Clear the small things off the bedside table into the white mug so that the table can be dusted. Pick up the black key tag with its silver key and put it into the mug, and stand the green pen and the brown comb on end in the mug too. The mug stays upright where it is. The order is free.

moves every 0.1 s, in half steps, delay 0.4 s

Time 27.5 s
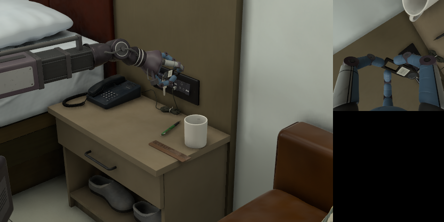C526 R515676684582543536444551565026t500481630i521509631m480509632e444649648

R553500455441484477500
R550500458452488480500t500500501
R544500461466494487500
R536500469480498492500
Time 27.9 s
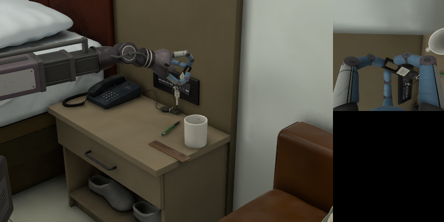C526 R525671677586536537455587522026t500481630i521509631m480509632e450649641

R526500478
R515500486
R507500494t500500499
hold
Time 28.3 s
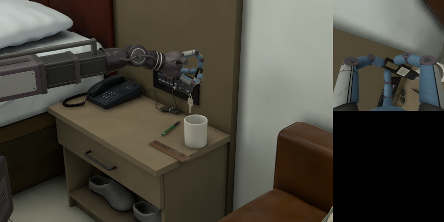C526 R533671669587536533465593491026t500481631i521509631m480509632e457649637

hold
hold
Rt500500501
Rt500501500i491498496m509498496
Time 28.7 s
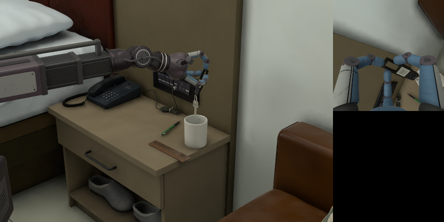C526 R537671666588536532467593487026t500481631i521509631m480509632e460649636

hold
Rt500501499
hold
hold
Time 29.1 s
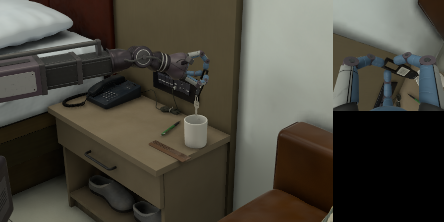C526 R537671666588536531467593487027t500481630i521509631m480509632e460649636

hold
hold
hold
R500504500
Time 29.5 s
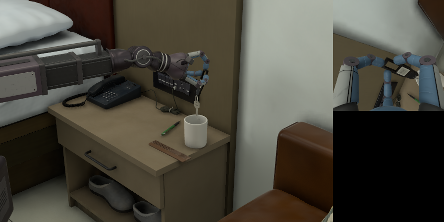C526 R537671666588536531467593487026t500481630i521509632m480509632e460649636

R500516500e500516500
R500532500e500532500
R500550500e502546500
R500564500e502554501
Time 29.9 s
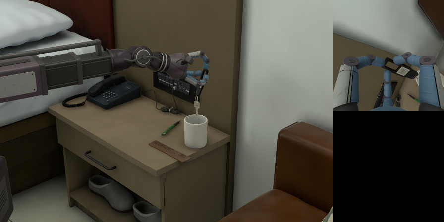C526 R537671666588536531467593487026t500481630i521509632m480509632e460649636

R500572500e504558501
R500570500m509498495e502558501
R500568500e502558501
R500564500e500558500
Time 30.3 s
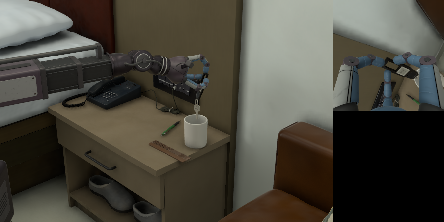C526 R537676666588536531467593487026t500481630i521509632m480509632e460654636

R500564500e500558500
R500562500e500558500
R500560500e500558500
R500550500e498558499
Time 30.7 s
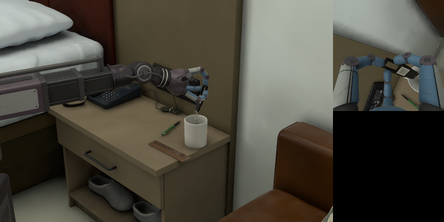C526 R537687666587537531465593487026t500481630i521509632m480509632e460664636

R500534500e498542499
hold
hold
hold
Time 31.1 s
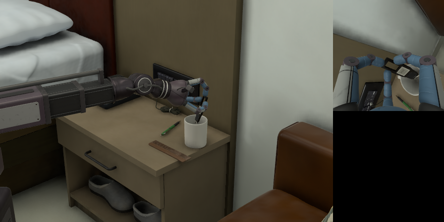C526 R537696666587537531465593487026t500481630i521509632m480509632e460674636

hold
hold
hold
R499502513
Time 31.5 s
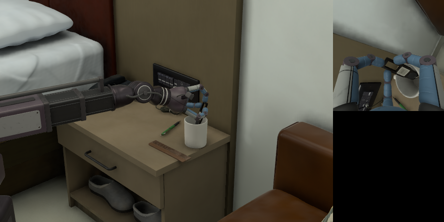C526 R537701666588536531467593487026t500481630i521509632m480509632e460679636

R498504525499500502500
R496512536497500507500i490499495
R496518538496500509500
R500524529497500513500
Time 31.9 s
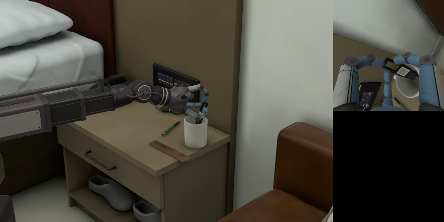C526 R537701666588536532467593487026t500481630i521509632m480509632e460679636

R504526518495500513500t500500501
R507530504493500516500
R510530498493500516500
hold
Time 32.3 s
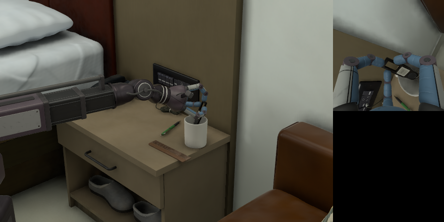C526 R536702671587538531464592486026t500481630i521509632m480509632e461679640

R505512497
R501504498t500500499
hold
hold
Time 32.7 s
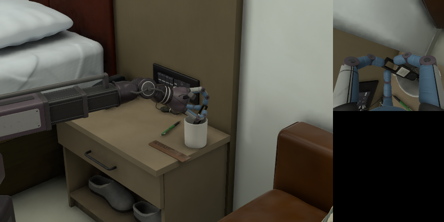C526 R537707673584546530457589484026t500481631i521509632m479509632e464679643

hold
Ri491498496m509498496
Rt500498500i494500497m506500497
Rt500494502i499503500m500503500
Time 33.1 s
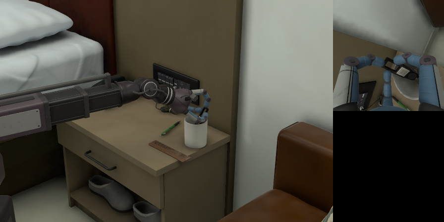C526 R538709672582549529455587483026t500481630i521509632m479509632e465679643

Rt500492503i503505501m497505501
Rt500493503i504505501m496505501
Rt500496501
hold
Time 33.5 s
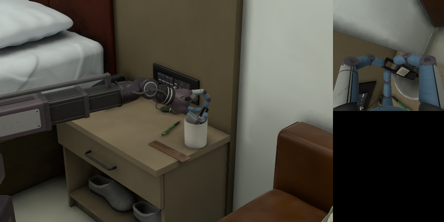C526 R538709672582549529455587483027t500481630i521509632m479509632e465679643

hold
hold
hold
R500498500
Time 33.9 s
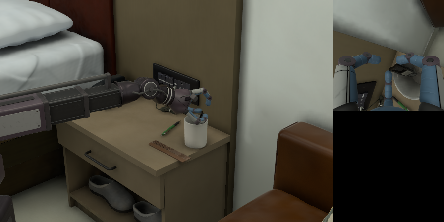C526 R538709672582549529455587483039t500473633i524514633m476514632e465679643

R500490500e500490500
R500474500e500472500
R500454500e500458498
R500442500e500446498
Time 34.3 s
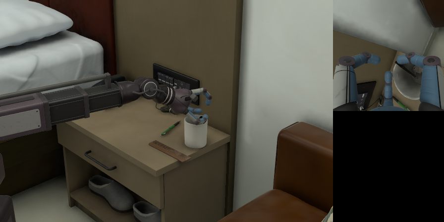C526 R538709672582549529455587483040t500472632i525514633m475514633e465679643

R500440500e500442498
R500450500e502448500
R500468500e502466500
hold
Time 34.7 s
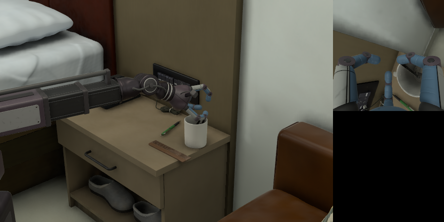C526 R538704672582548529455588483040t500472632i525514633m475514633e465675643

hold
hold
R477500497518508506500t500499500i501500500m499501500
R452504495534518515500t500494502i505503502m495503502
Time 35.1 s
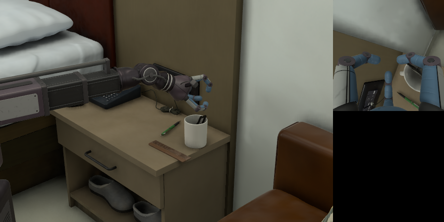C526 R538696672582549529455587483040t500472632i525514633m475514633e465667643

R424518491554534531500
R411534490566546544500
R409554490567558558500
R414568491563564568500
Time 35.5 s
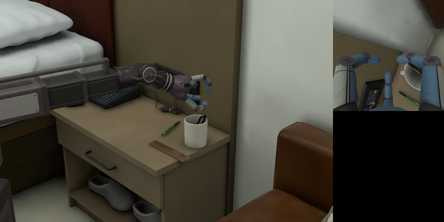C526 R536696672582549530453587488041t500471632i525514633m475515633e464666642

R418576490555568571500
R420576492550572573500
R420574492541576573500
R420568492537580572500
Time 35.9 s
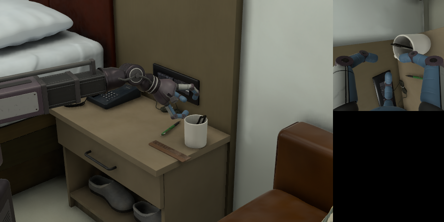C526 R522702670576559528435569532051t500466634i529517635m471517634e454666641

R426560492530584569500
R433552493524588568500
R450544495517592566500
R465536498510592563500
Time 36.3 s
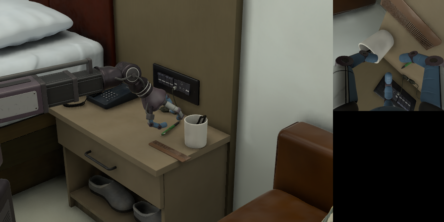C526 R508716669557580519438526574052t500466634i529517635m471517634e451666643

R484526500503586557500
R494518499497574550500
R502508500494558538500
R502504500494542528500
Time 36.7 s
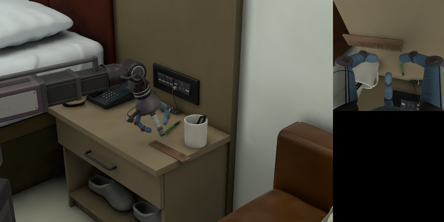C526 R496725667529595510479496598052t500466634i529517635m471517634e455666647

R502500500495524515500
hold
hold
hold
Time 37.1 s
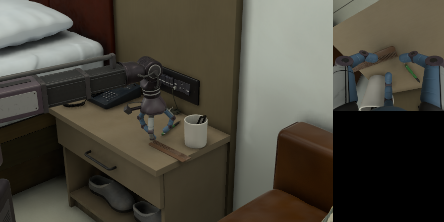C526 R494728667505600502522497598052t500466634i529517635m471517634e468666653

R500500502500500500500
hold
hold
R502500500
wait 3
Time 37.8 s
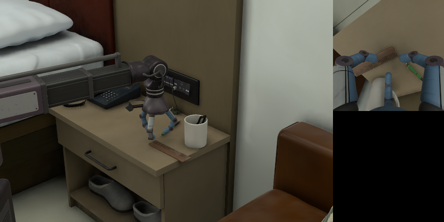C526 R494728667500600500529500596052t500466634i529517635m471517634e472666654

hold
R500510500e500510500
R500526500e500526500
R500544500e500542500
R500556500e500552500
R500556500e500556500
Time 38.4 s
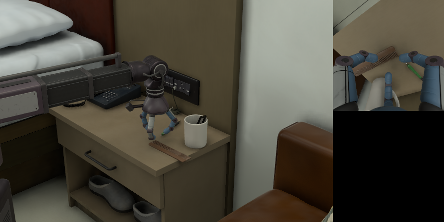C526 R494728667500600500529500596052t500466634i529517635m471517634e473666654

R500544500e500544500
hold
hold
Rt500501500i500500502m500500502
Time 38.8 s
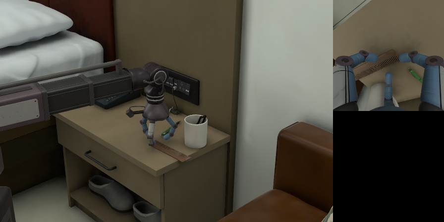C526 R494735667500600500529500596052t500466634i529517635m471517634e473672654

hold
Ri500500503m500500503
Rt500499502i500500504
Rt500500501i497498501m503498501
Rt500505500i494496500m506497500
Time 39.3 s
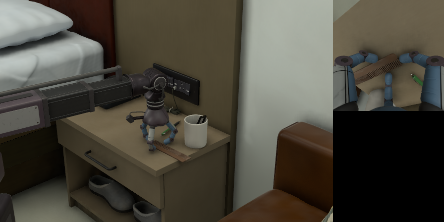C526 R494739667500600500529500596052t500467633i530517633m470517633e473677654

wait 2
Rt500498501i499500500m501499500
Rt500500501i497498499m504498499
Rt500501500i496498498m505497498
Ri496498499m505497499
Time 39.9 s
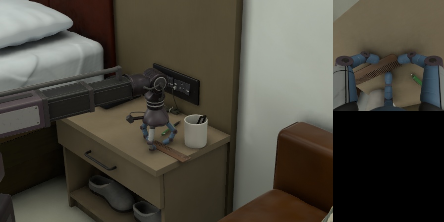C526 R494739667500600500529500596044t500470632i526515632m473516632e473677654

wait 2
R500498500
R500488500e500486500
R500470500e500470500
R500450500t500503499i499499499e500454500
R500438500i499499500m502497499e500444500
R500436500e500442500
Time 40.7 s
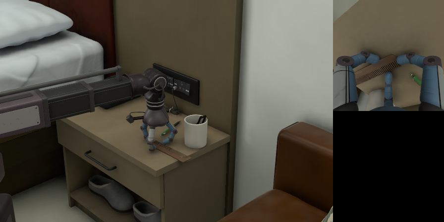C526 R494739667500600500529500596043t500469632i524514631m474515632e473677654

R500444500e500444500
R500462500e500462500
hold
Ri500499500m502496498
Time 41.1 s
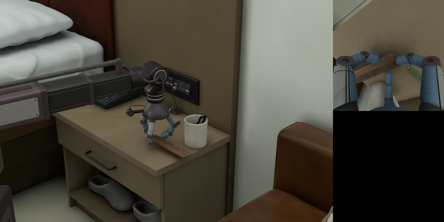C526 R494731667500600500529500596042t500469633i523513631m475515632e473671654

hold
hold
R500500500514508497500
R500496498527518494500t500504498m502495498
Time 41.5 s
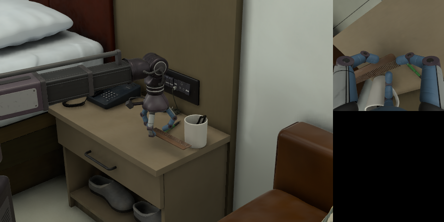C526 R494725667500600500529500596042t500469633i523513631m475515632e473664654

R499488494547530489500
R503476493560538486500i498500499
R508460492569544486500
R517446492571548486500
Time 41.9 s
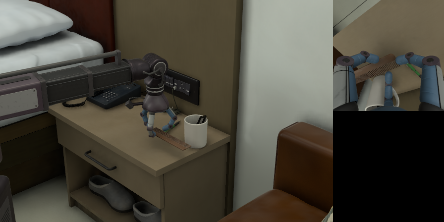C526 R494725667501600504531496595042t500469633i523512631m475515632e473664654

R525434494571550488500i499500500
R532424495569552488500
R536414496570552490500
R540406495570554492500
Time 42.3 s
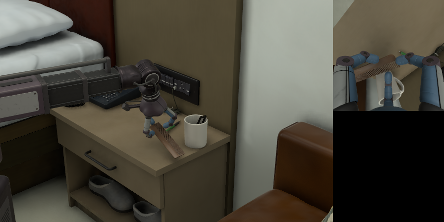C526 R495721667512593535549464579042t500469633i523513631m474515632e466664637

R542400496570552494500i500499500m503496499
R544396496571552496500
R545394498571550498500
R545394498572550502500
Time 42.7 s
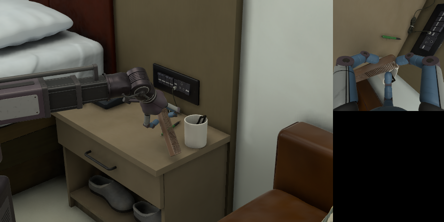C526 R501708667532571562564435541042t500469633i522513631m474515632e459664622

R549398499573548506500
R553408500572544510500
R564428500562538512500
R572448502548530513500
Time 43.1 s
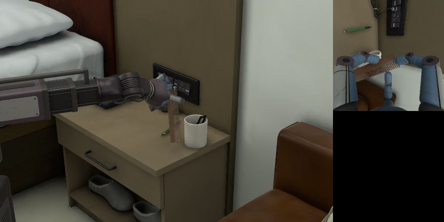C526 R509690667554543573568427492042t500469633i523512631m473515633e453664615

R566470501531518509500
R554486502515510505500i501499500m504497498
R533494501507504503500
hold
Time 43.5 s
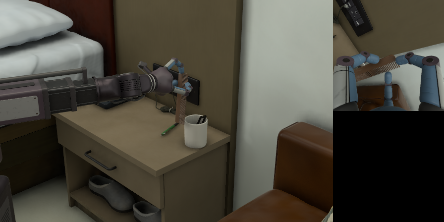C526 R519675667570518569565443449042t500469633i523512631m473515633e452664616

hold
Rt500503499i498501499
hold
hold
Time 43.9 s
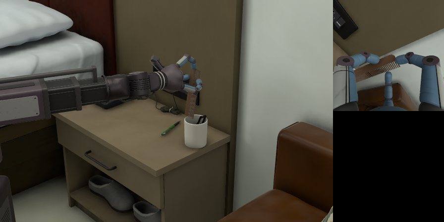C526 R528672667574514566563451440042t500469632i524512631m474515633e458664618

R498500500497500497500
R498500500495500495500i500499500m504496497
R498500500495498495500
hold
hold
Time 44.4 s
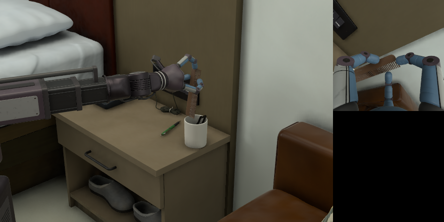C526 R528672667574514566563451440042t500470632i523513631m474515633e459664618

hold
hold
R500508500e499508502
R500524500e499524502
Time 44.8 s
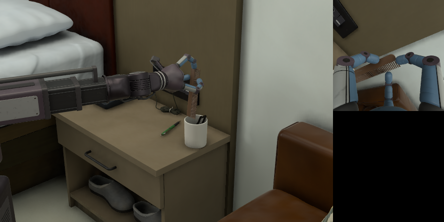C526 R528672667574514566562448441042t500469633i523512631m474515632e459664618

R500542500e499540502
R500560500e499552502
R500572500e500556502
R500570500e500558502
R500568500e499558502
R500564500e499558502
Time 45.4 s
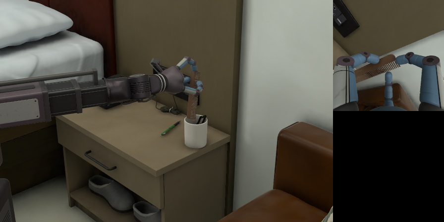C526 R528675667574514566562448441042t500469633i523512631m474515632e459667618

R500562500i501499500m502496498e499558502
R500554500e498558500
R500540500e498548500
Ri497501499m503496498
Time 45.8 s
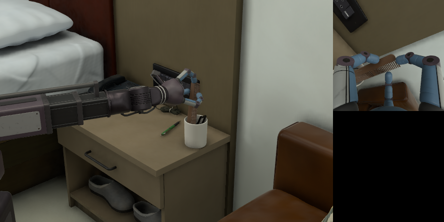C526 R528686667574516566563448442042t500469633i523512631m474515632e459677618

hold
hold
Ri500500501
hold
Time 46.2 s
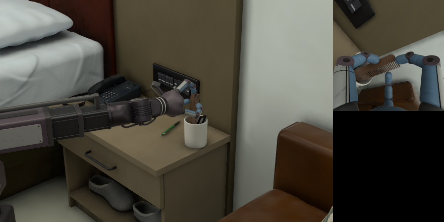C526 R528695667574514566563448441042t500469633i524511631m474515632e459687618

hold
Rt500502499i499500499m502498499
Rt500501500m500499500
Rt500499501i501501500m499500500
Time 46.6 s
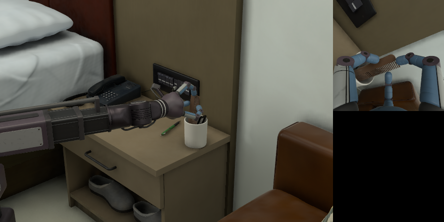C526 R528696667574514566562448441042t500469633i523513631m474515632e459688618

Ri502501500m498501501
Rt500497503i503501500m498502502
Rt500497503i507504505m497502504
Rt500498501
Rt500499500m498501502
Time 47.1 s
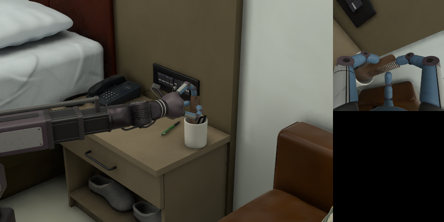C526 R528696667574514566562448441042t500469633i522513631m473515632e459688618

hold
Ri501501501
hold
hold
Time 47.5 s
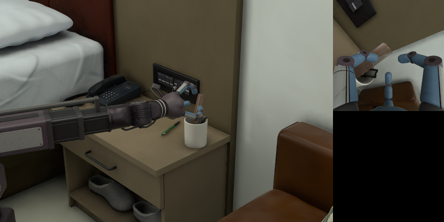C526 R528696667574514566562448441051t500466636i529516635m470517636e459688618

Rt500499500
Rt500499501
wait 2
R500498500
R500488500e499486502
R500470500e499470502
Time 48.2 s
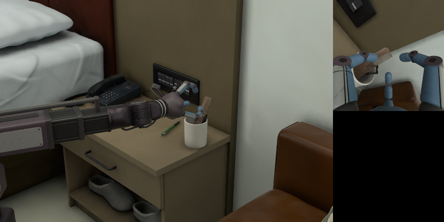C526 R528696667574514566562448441054t500465637i530518637m470517636e459688618

R500450500e498454500
R500436500e498446500
R500432500e498442500
R500432500e498442500
R500434500e498442500
R500438500e498442500
